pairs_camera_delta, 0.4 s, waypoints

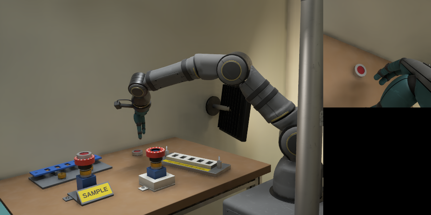R -76 94 1260, 5 98 17, -1 -17 99, 57, tips 13 5 105, 18 74 106, 3 75 105. Base. Camera 428, -4 -98 -18

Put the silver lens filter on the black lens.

position x=-22 y=+38 z=+103 rotation rx=+0.0 ry=-10.0 rz=-1.1 thumb thumb_x=+0 thumb_y=+0 thumb_z=+0 index index_x=+0 index_y=+0 index_z=+0 | base forward=+0 left=+0 turn_left=+0.0
